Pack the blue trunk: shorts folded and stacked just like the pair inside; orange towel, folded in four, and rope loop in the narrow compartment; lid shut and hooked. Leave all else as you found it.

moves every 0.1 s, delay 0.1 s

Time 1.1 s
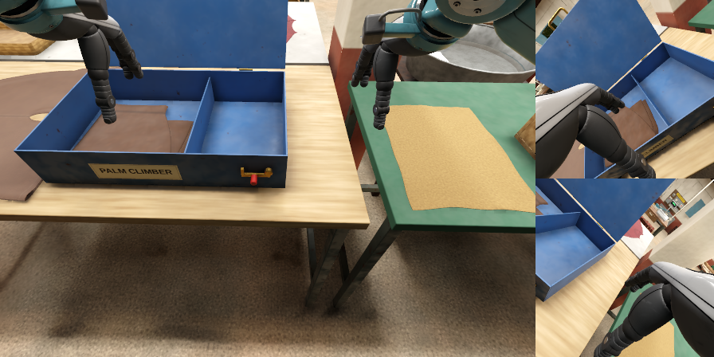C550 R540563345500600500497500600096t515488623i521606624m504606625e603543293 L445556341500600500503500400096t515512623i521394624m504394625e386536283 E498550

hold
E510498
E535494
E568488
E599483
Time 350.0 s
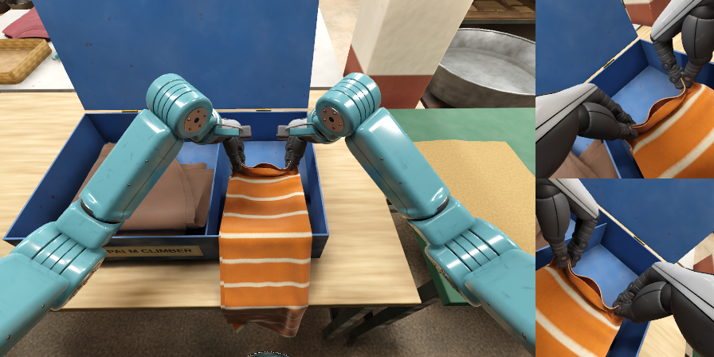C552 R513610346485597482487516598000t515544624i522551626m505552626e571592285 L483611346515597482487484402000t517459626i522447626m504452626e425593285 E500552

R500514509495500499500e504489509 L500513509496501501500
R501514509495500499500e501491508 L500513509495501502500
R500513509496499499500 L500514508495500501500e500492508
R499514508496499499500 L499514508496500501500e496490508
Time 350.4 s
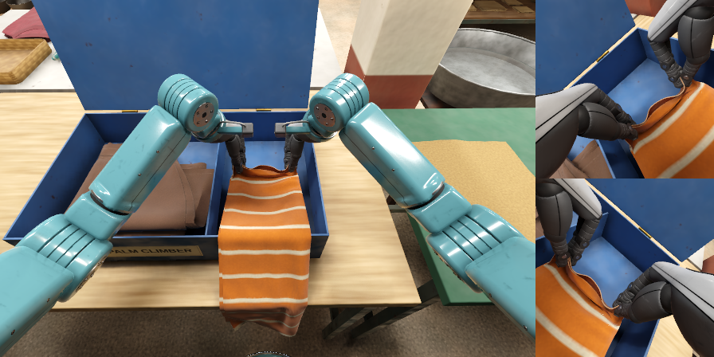C552 R513616350487596475486523596000t515545624i522551626m505552626e571588288 L483616349513596475486477404000t517459626i522447626m504452626e428591287 E500552

R498514508496500499500 L498514508496500501500e499492507
R499514508496500499500 L499513508496501501500
R500514507496499499500 L500514507496501501500
R499513506496499499500 L500513507496500501500
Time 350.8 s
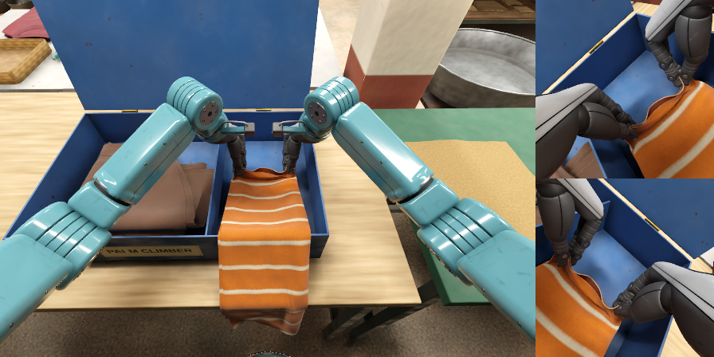C552 R513622353488595469486529595000t515545624i522551626m505552626e568587290 L483622352511595469486471405000t517459626i522447626m504452626e428588290 E500552

R499511505497500499500 L499512506497500500500
R499508504498500500500 L500509504498501500500
R500506503498500500500 L500506503498501500500
R500503502
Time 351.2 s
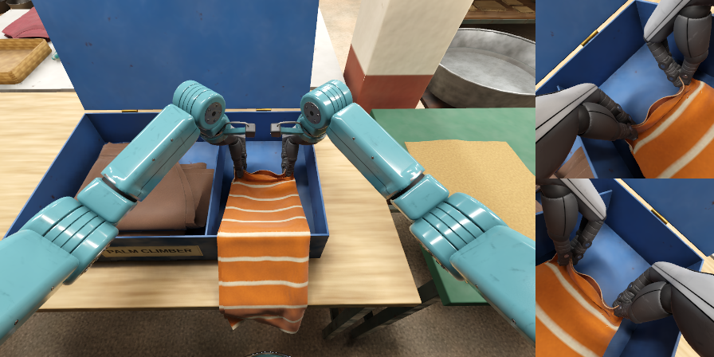C552 R512626354489593465485533593000t515545624i522551626m505552626e565586291 L483626354510593465485467407000t517459626i522447626m504452626e430587291 E500552

hold
R500500500
hold
hold
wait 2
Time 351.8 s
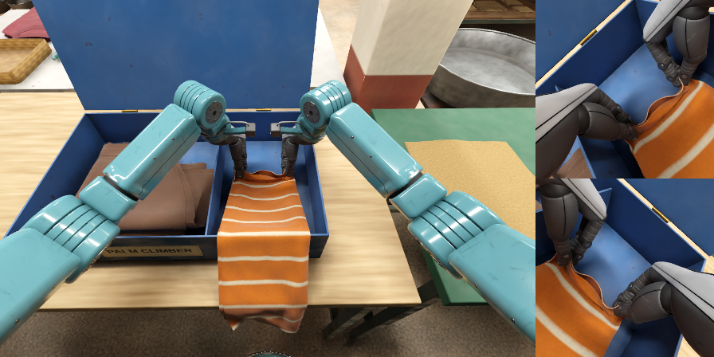C552 R512627355489593465486534593000t515545624i522551626m505552626e564585291 L483627355510593464485466407000t517459626i522447626m504452626e431586292 E500552

R500501501 L500501501
R500502503 L500501503
R500502505 L500502505
R500502507499500500500 L500503507499500501500
R500503508 L500503508
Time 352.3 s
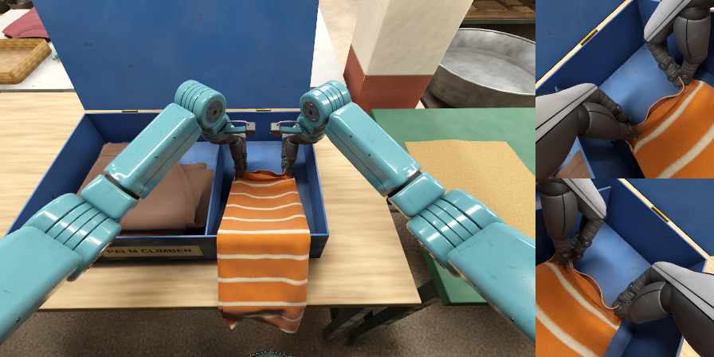C552 R512627356489593464486534593000t515545624i522551626m505552626e564585292 L483627356510593464485466407000t517459626i522447626m504452626e431586292 E500552

R500504509 L500504508
R500504509499500499500 L499504509
R499503509 L499504510499500500500
R499504509 L500504509
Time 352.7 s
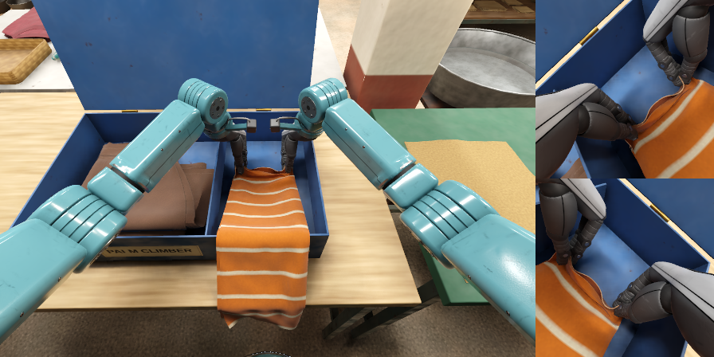C552 R512629360490592463486536592000t515545624i522551626m505552626e561582294 L482629360510593463485465408000t517459626i522447626m504452626e434584294 E500552

R500505510 L500504509
R500504510499500500500 L500504510
R500504509 L500504510499500500500
R500503508 L500503508
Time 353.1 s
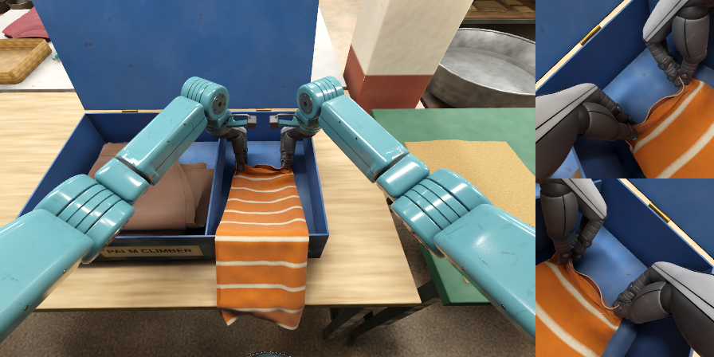C552 R512631364490592462486537592000t515545624i522551626m505552626e557579296 L483631364510592462485464408000t517459626i522447626m504452626e437581296 E500552

R500503507 L500503507
R500502506 L500502505
R500501504 L500502504
R500501502
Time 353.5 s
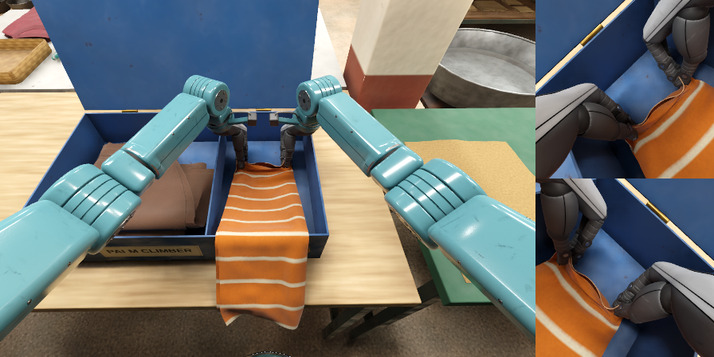C552 R512632367490592462486537592000t515545624i522551626m505552626e554576298 L482632366510592462485463408000t517459626i522447626m504452626e440577298 E500552

hold
hold
hold
R500500500499500500500
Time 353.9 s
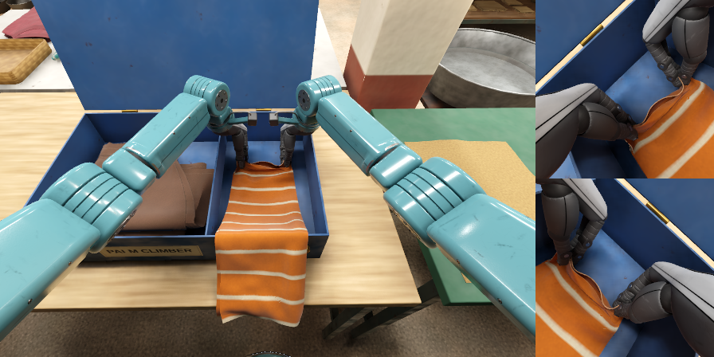C552 R512632367490592462486537592000t515545624i522551626m505552626e553575298 L483632367510592462485463408000t517459626i522447626m504452626e441577298 E500552

hold
R500500500
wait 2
Ri496472485
R500500500502500500500t505534481i496474487m500488493 L500500500501500500500t504459478i496527486m501512492
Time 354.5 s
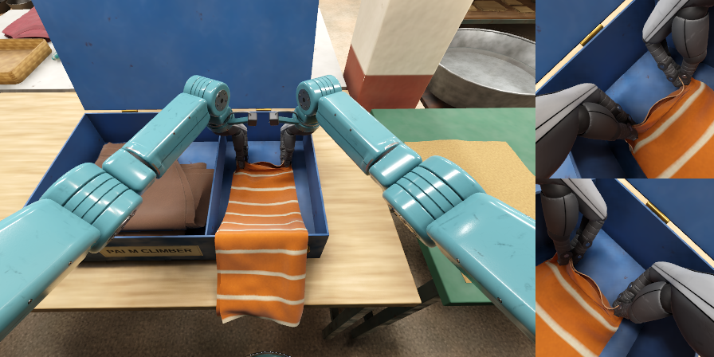C552 R512632367490592461486537592000t515545624i522551626m505552626e553575298 L483632367510592462485463408000t517459626i522447626m504452626e441577298 E500552

R500499500504500500500t502512493i499494497m499500497 L500499500503500500500t501481491i498508496m500498497
R501498499505500501500t501489499i499510499m499512499 L500498499505500499500t499507498i499491499m500485499
R500498499505500501500t500482501i500511499m500515500 L499498499505500499500t499515499i499485500m500485500
R500499499504500501500t502479501i498517498m501514500 L499499499505500499500t499518499i499485499m500482501
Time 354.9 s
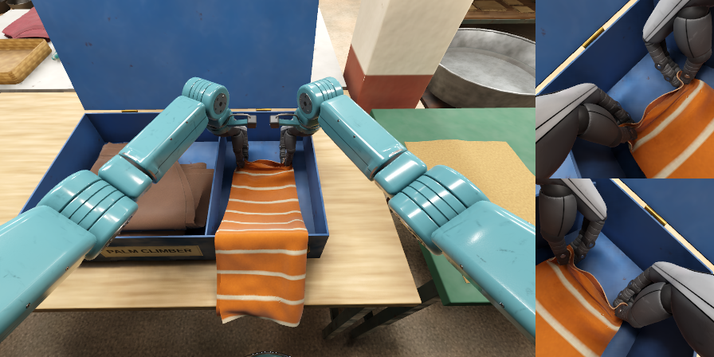C552 R512631367489594466485532594001t514541623i522556625m504559625e556578297 L482631367511594466485468406002t516460624i521443626m504444624e439579297 E500552

R499499499504500501500t500487501i499511500m500507500 L500499499504500499500t499512500i500491500m500491501
R500499499505500501500t500496500i499505500m500501500 L500499499504500499500t500504500i500498499m500496500
R500499499505500501500i500500501 L500499500504500500500i500501500
Rt500501500 L500499500503500500500t500499500m500501500
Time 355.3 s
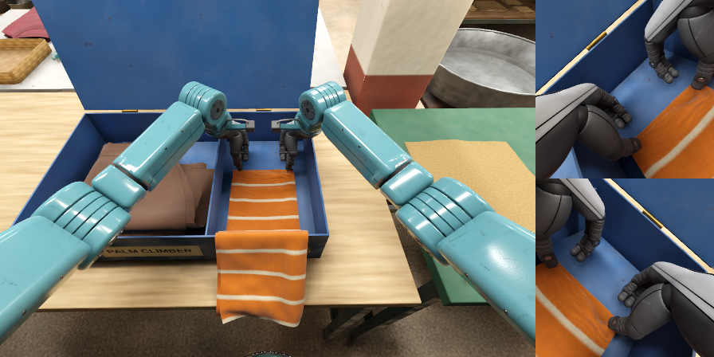C552 R512631367488596473485525596028t515525624i521568625m504568625e559581295 L482631367512595472485474405028t515475624i521432625m504432625e436583295 E500552

R500500500 Li500501500
Ri500499500
hold
hold
R500500501501500500500 L500500501501500500500
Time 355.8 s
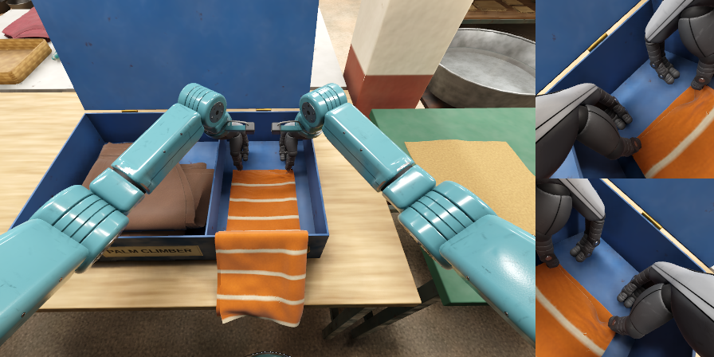C552 R512631367488596474485524596027t515526624i521567625m504567625e560582294 L482631367512596474485476404026t515474624i521433625m504433625e435584294 E500552

R500501502503500500500 L500501502503500500500
R500501503504500500500 L500501503505499499500
R500501504506501501500 L500501504506499499500
R500501505507501501500 L499501505507499499500
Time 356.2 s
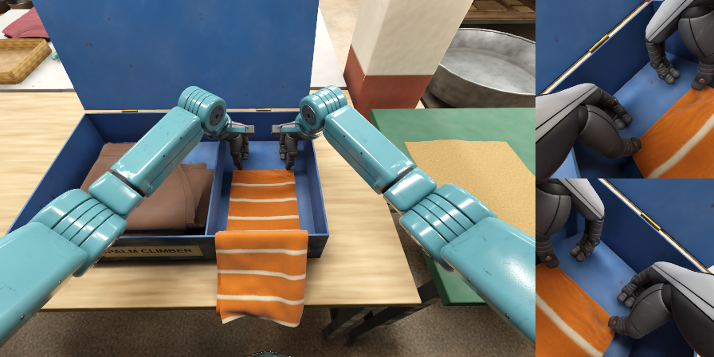C552 R512631368488597479485520597026t515526624i521567625m504567625e561583293 L482631368513597479485481403026t515474624i521433625m504433625e434585293 E500552

R501502505508501501500 L500501505508499499500
R500501506509501502500 L499501506509499499500
R500500506509501502500 L499501507509499499500
R501501507508501502500 L500501507508499498500
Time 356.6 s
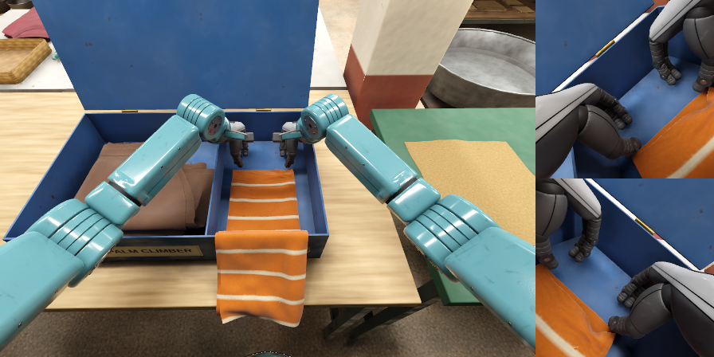C552 R512632371485598491486507599026t515526624i521567625m504567625e563586291 L482632371514599491486493401026t515474624i521433625m504433625e432587291 E500552

R500500508508501502500 L500500507508499498500
R500501507509501501500 L500501507509499498500
R500500508509501501500 L500501508509499499500
R500499509509500502500 L499499509509500499500
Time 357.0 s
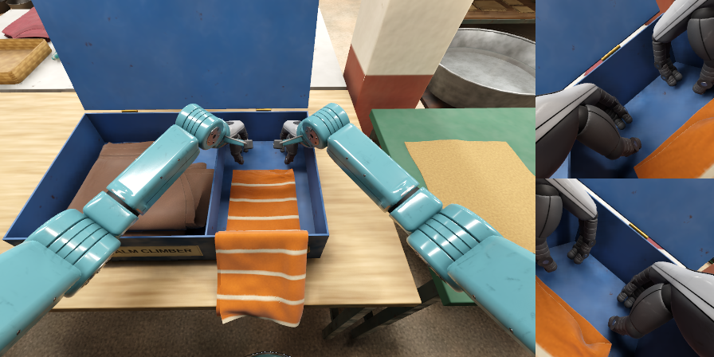C552 R512632374484599503488495599026t515526624i521567625m504567625e564589288 L482632374517599503488505401026t515474624i521433625m504433625e430590288 E500552

R501499509508500501500 L499498509508500499500
R500498506506500501500 L499498506506500499500
R500496503504500501500 L500496503504500499500
R500494502503500501500 L500494501503500499500
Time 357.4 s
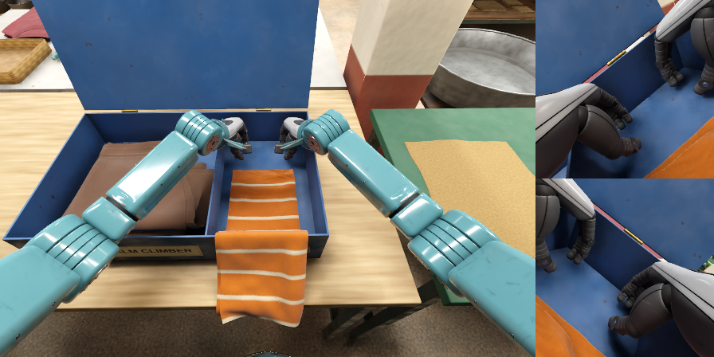C552 R512631378481597513488484598026t515526624i521567625m504567625e565591287 L482631378518597513488516402026t515474624i521433625m504433625e430592287 E500552

R500492501 L500492501502500500500
R500490500502500500500 L500490501502500500500
R500488500 L500488500
R500486500501500500500e505496502 L500486500501500500500
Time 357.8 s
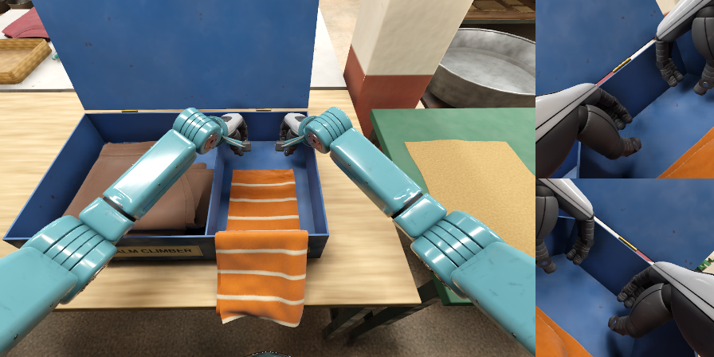C552 R512627378481597516488481598026t515526624i521567625m504567625e566591287 L482627378519597516488519402026t515474624i521433625m504433625e429592287 E500552

R500484500501500501500e506495503 L500484500501500500500
R500485500501500501500 L500484500501500499500
R500486500501500500500 L500486500501500499500
R500488500501500500500 L500489500501500500500e495496503
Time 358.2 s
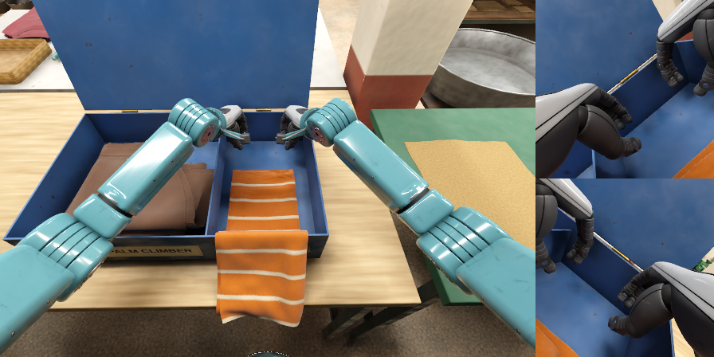C552 R512621378480596517488480597026t515526624i521567625m504567625e568589288 L482621378520596517488520403026t515474624i521433625m504433625e428591287 E500552

R500492500 L500492500501500500500
R500496500 L500496500
hold
hold
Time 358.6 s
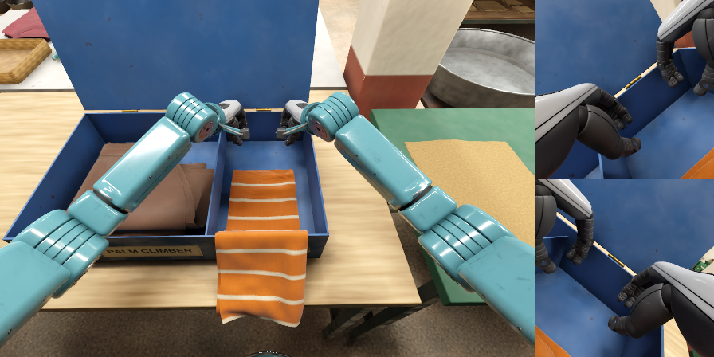C552 R512618378480596518488479597026t515526624i521567625m504567625e568589288 L482618378520596519488521403026t515474624i521433625m504433625e426590288 E500552

L500500500
hold
R500497500t500494500i500506500m500506500 L500497500t500506500i500494500m500494500
R500492500501500500500t500489500i500512500m500512500 L500492499t500511500i500489500m500488500
R501485499502500501500t500487500i500513500m500513500 L499485498502500500500t500513500i500487500m500487500
R502480497502499501500i500509500 L499479497503501499500
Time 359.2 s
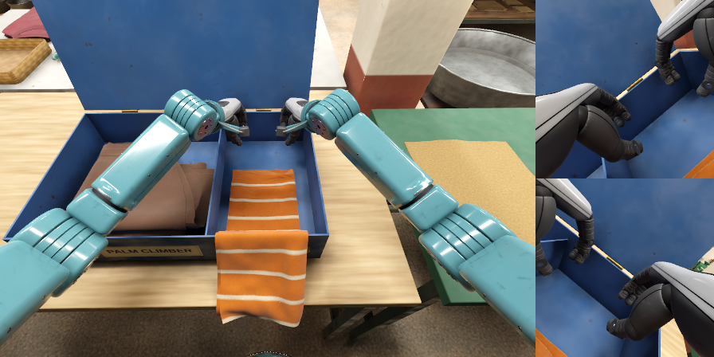C552 R512616378480596519488478597042t515519624i521576626m504576625e569588288 L482616378520596519488521403042t515481624i521425625m504424625e426589288 E500552

R502475494503499501500 L498475495503501499500
R503471492503499501500 L498472492503501499500
R503472489503499501500 L498472489503501499500
R503474488504499501500 L498474487503501499500
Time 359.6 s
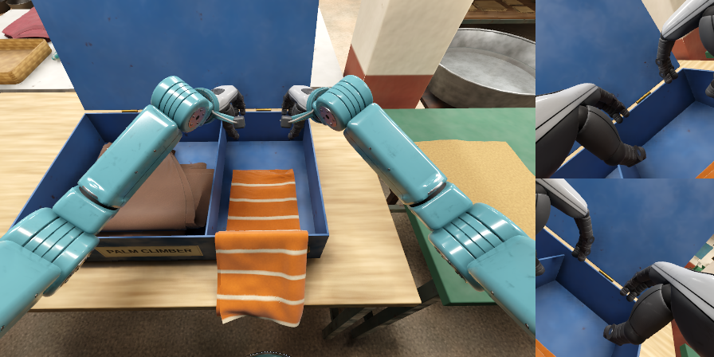C552 R513605375478595523487474596054t515512624i521582626m504581625e572588288 L482605375521595523487526404054t515488624i521419625m504419625e423589288 E500552

R503478485504499501500 L497477486504501499500
R503480483505499502500 L497480483505501498500
R503482479506499502500 L497483479506501498500
R503483475506499502500 L497484475507501498500
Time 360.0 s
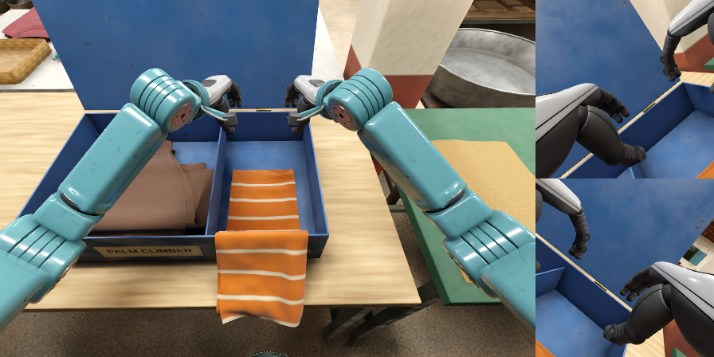C552 R514595369476593529487467593055t515512624i521582626m504582625e576589286 L480595369524593529487533406054t515488624i521419625m504419625e419589286 E500552

R504485471507499502500e517508485 L497485471507501498500
R504488469507499503500 L497487468506501498500
R504491468507499503500 L497491468506502498500
R504495468506498502500 L497495469507502498500
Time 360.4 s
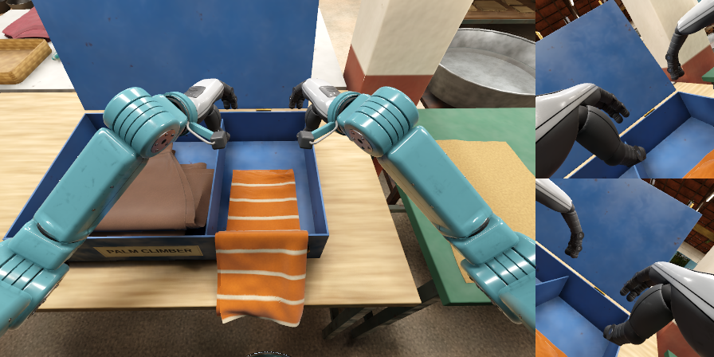C552 R516589357472588538487457589055t515512624i521582626m504582625e583593280 L479589357527589538486542410054t515488624i521419625m504419625e413594279 E500552

R504498469507498502500 L497498469508501498500e484510475
R504500470508499502500 L497500469508501498500
R504502469508499502500 L497502469508501498500
R504503469508499502500 L496503469508501498500
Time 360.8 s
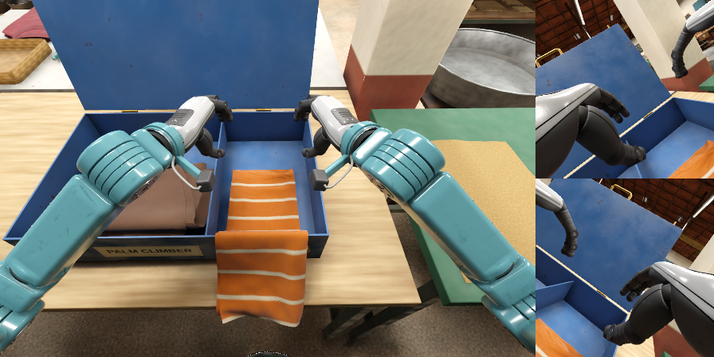C552 R517588344469583547487447584055t515512624i521582626m504582625e589598269 L478588344531583547486553416054t515488624i521419625m504419625e406598269 E500552

R504504471508499502500 L497504471507501498500
R503505474507499502500e513506470 L497505474507501498500
R503506478505499501500 L498506478506501499500
R502505484504499501500 L498505484504501499500
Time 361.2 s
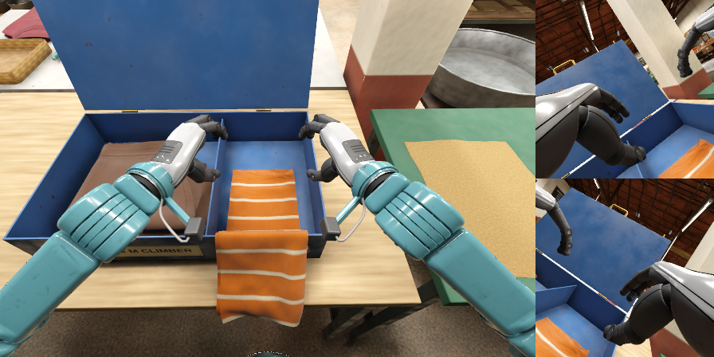C552 R518590333466576556487438577055t515512624i521582626m504582625e594602255 L476590333534576556487562423054t515488624i521419625m504419625e402602255 E500552

R501504490 L499504490
R500502496501500500500 L500502496501500500500
hold
L500500501
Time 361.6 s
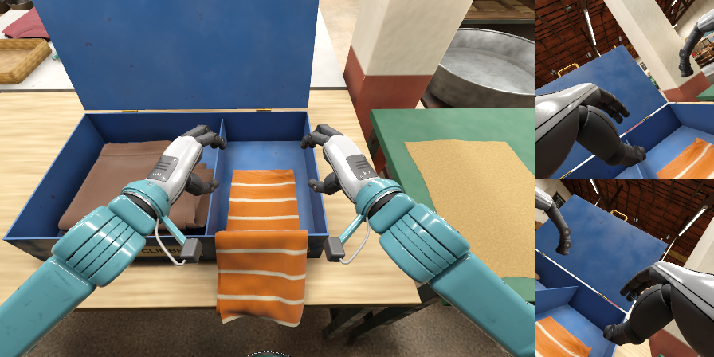C552 R519591329465574558487435575055t515512624i521582626m504582625e596603249 L476591329535574558487565425054t515488624i521419625m504419625e400603248 E500552

hold
B499500500
B493500500
B482500500
B470500501
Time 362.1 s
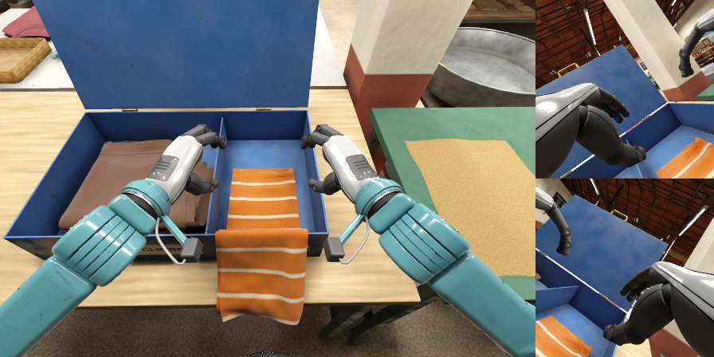C552 R519591329465574557487436575055t515512624i521582626m504582625e596603249 L476591329534574557487564424054t515488624i521419625m504419625e400603248 E500552

B458500501
B449500501
B443500501
B439500501
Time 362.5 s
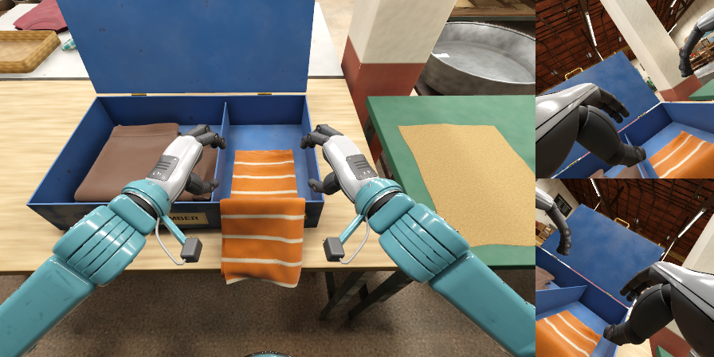C552 R519591329465574557487436575055t515512624i521582626m504582625e596603252 L476591329534574557487564425054t515488624i521419625m504419625e400603251 E500552

B437500501
B439500501
B443500501
B450500501
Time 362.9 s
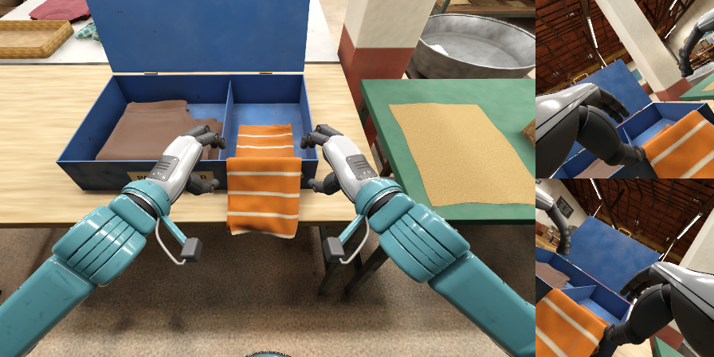C552 R519591329465574558487435575055t515512624i521582626m504582625e596603253 L476591329534574558487565425054t515488624i521419625m504419625e400603252 E500552

B459500501
B470500501
B482500500
B493500500
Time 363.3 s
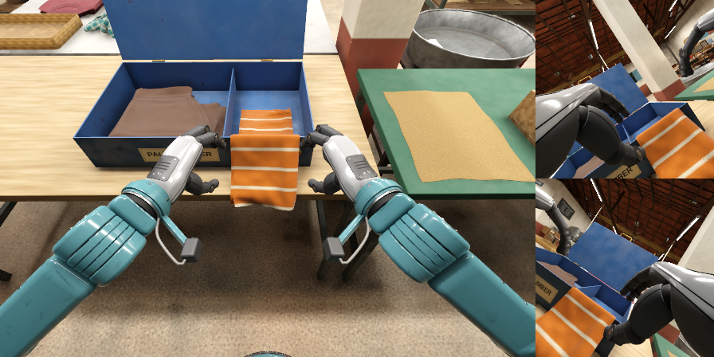C552 R519591329465574558487435575055t515512624i521582626m504582625e596603251 L476591329534574558487565425054t515488624i521419625m504419625e400603250 E500552

hold
hold
hold
hold
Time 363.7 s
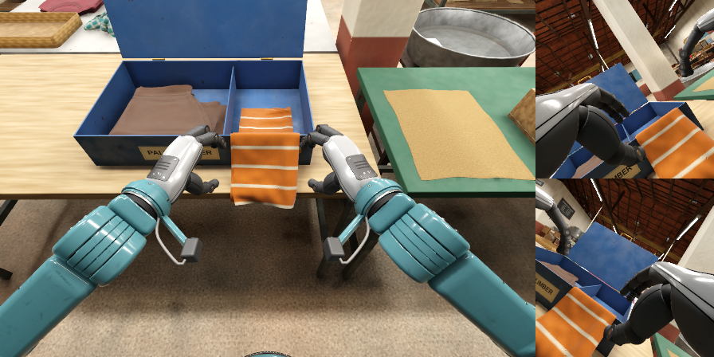C552 R519591329465574558487435575055t515512624i521582626m504582625e596603249 L476591329534574557487564425054t515488624i521419625m504419625e400603248 E500552

hold
hold
Le494495505
Le484486513
Le479479519
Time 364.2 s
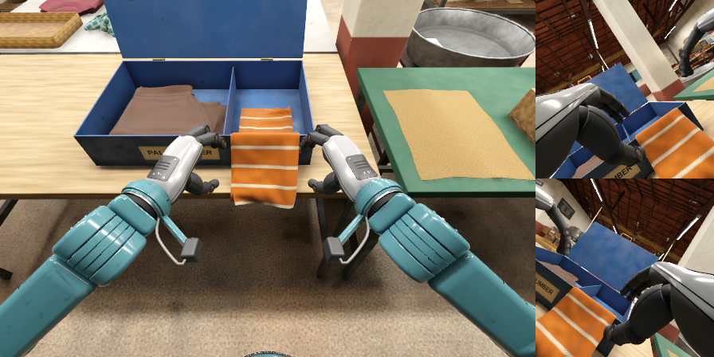C552 R519591329465574558487435575055t515512624i521582626m504582625e596603249 L476591329534574558487564425054t515488624i521419625m504419625e399602249 E500552

Le479477521
Le481476521
Le483475520
Le486477518
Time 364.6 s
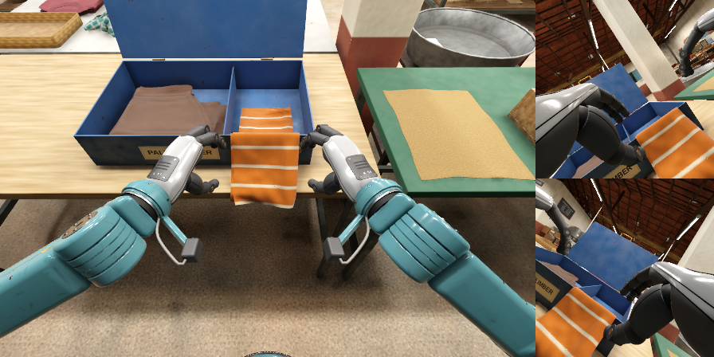C552 R519591329466574558487435575055t515512624i521582626m504582625e596603249 L476591329534574558487565425054t515488624i521419625m504419625e391593257 E500552

Re509492509
Re518483518
Re521477521
Re519476521
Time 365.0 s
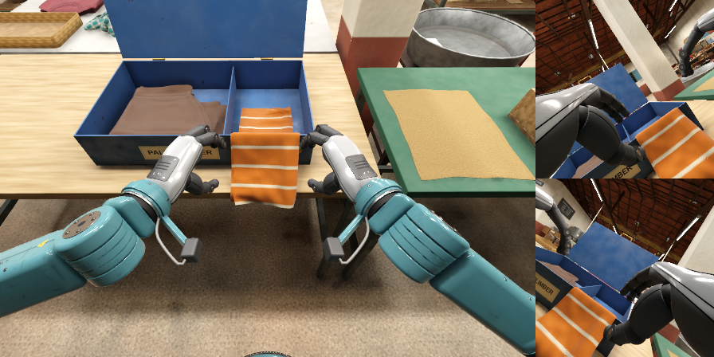C552 R519591329466574558487435575055t515512624i521582626m504582625e599600253 L476591329534574558487564425054t515488624i521419625m504419625e387588261 E500552

Re517476521
Re515476521
R500501500t500496500i500504500m500504500e511480516 L500501500t500504500i500496500m500496500
R499505499501500500500t500492500i500508500m500508500e506491505 L501505499501500500500t500508500i500492500m500492500
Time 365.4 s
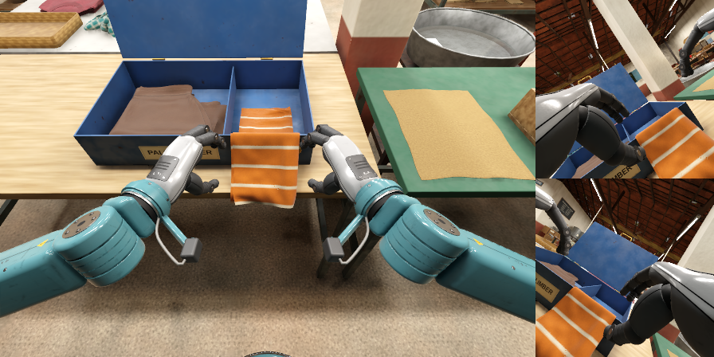C552 R519591329466574558487435575055t515512624i521582626m504582625e607590261 L476591329534574558487564425054t515488624i521419625m504419625e387588261 E500552

R499510498503500501500 L501510498503501499500
R498516497504499501500 L502516497505501499500e499506488
R497520497505499501500i500501500 L503521496506501499500
R496524496507499501500 L504524496506501499500
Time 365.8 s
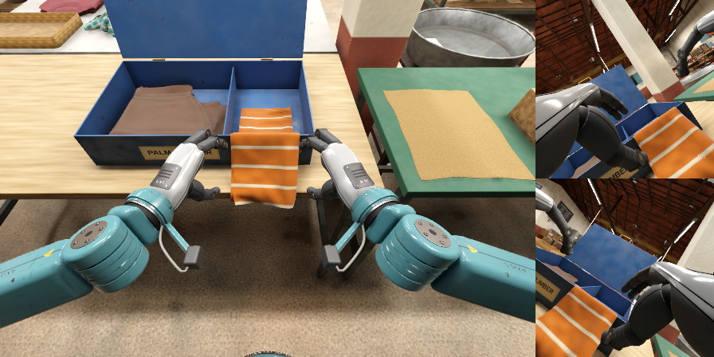C552 R518595329465572560487433573069t515505624i521589626m504589625e608589260 L476594329535572560487568427069t515495624i521411625m504411625e387589258 E500552

R496527495508499502500 L503526496507501498500
R496527496508499502500 L503527497508502498500
R497527497507499501500e493511483 L503527498508502499500
R497526498507499501500e492510486 L503526498507501499500
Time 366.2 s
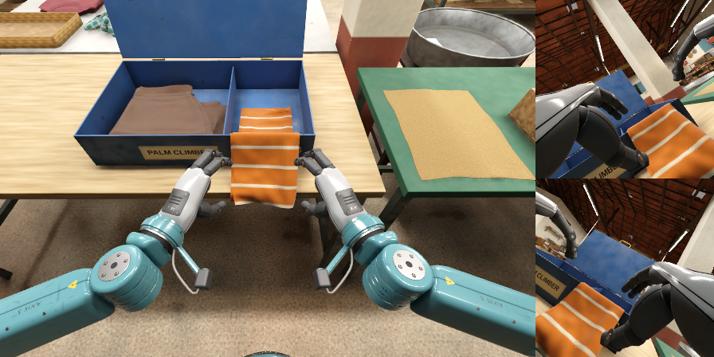C552 R517605327462564567488425565070t515504624i521589626m504589625e606595252 L478605327538564566487575435070t515496624i521411625m504411625e389595250 E500552

R497526498508500502500e490512486 L503526498508501498500e511512486
R497527499509501502500e487513487 L504526499509500498500
R496527499510502502500 L503527500510498499500
R496526500510502501500 L503526501510497499500
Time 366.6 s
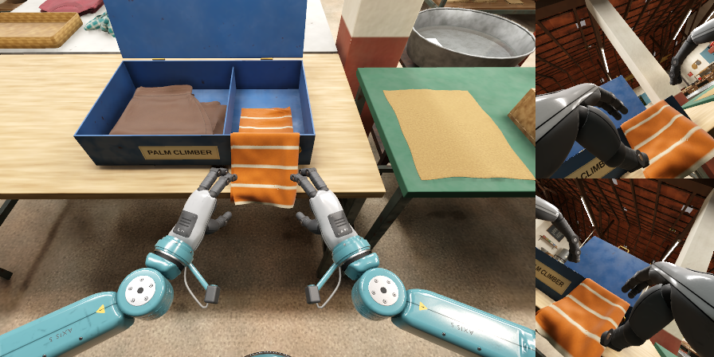C552 R515616327461555574490418556070t515504624i521589626m504589625e602600246 L479616327540555573488582444070t515496624i521411625m504411625e394600243 E500552

R496526500510503501500 L504526501510498498500
R497525501511503502500 L504525503511498498500
R497524501511502502500 L504524504511497498500
R497522502511503502500 L503522504510497498500e520509514
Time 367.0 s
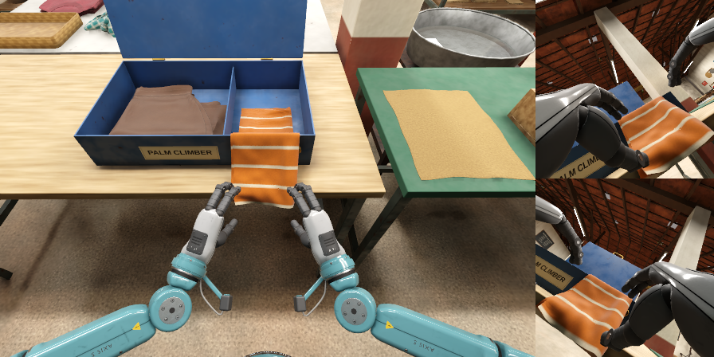C552 R514627327463543583493410543070t515504624i521589626m504589625e594605244 L481627328539543582492590457070t515496624i521411625m504411625e401605243 E500552

R497521505510504501500e476508513 L503522507510497499500
R496520511510504501500 L503523512510496499500
R497517517509504501500 L504520516509495499500
R497513519507504501500 L503514519508496499500
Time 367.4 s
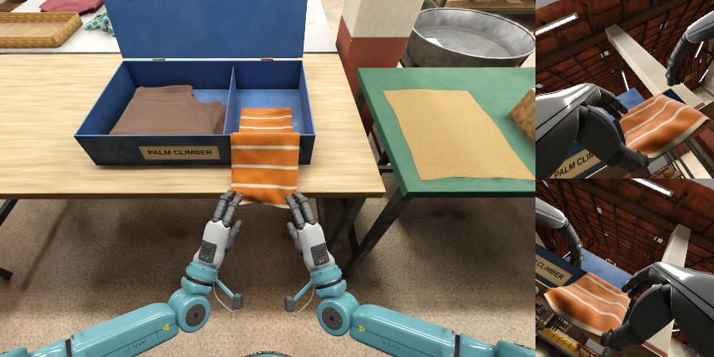C552 R513635330466528590497404529070t515504624i521589626m504589625e584609250 L482636331536528589496596471070t515496624i521411625m504411625e412609249 E500552

R499507520505503500500 L501508521506497500500
R499501519503502500500 L500504521
R500498516 L500501519
R501497512 L499500515
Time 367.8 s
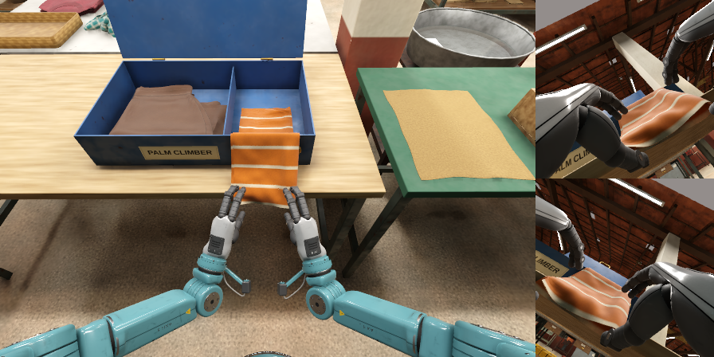C552 R512638338470520593499402520070t515504624i521589626m504589625e574610256 L483639340532520593498598480070t515496624i521411625m504411625e423610256 E500552

R501498508 L499500510
R500499505 L500500505
hold
hold
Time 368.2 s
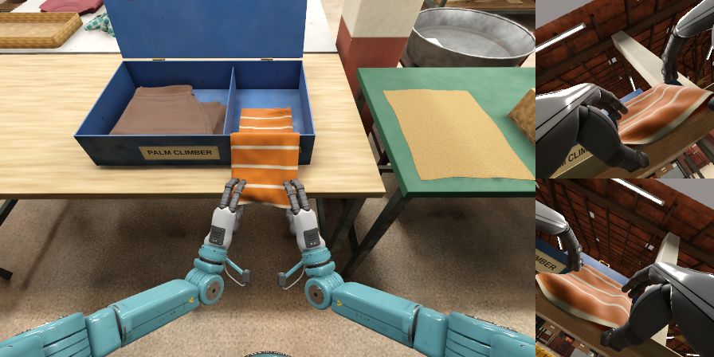C552 R512637342470520593499402521070t515504624i521589626m504589625e573609258 L483639344532520593498598479070t515496624i521411625m504411625e424609259 E500552

R500500499
hold
R500504499 L500500501
R500508499 L500501502
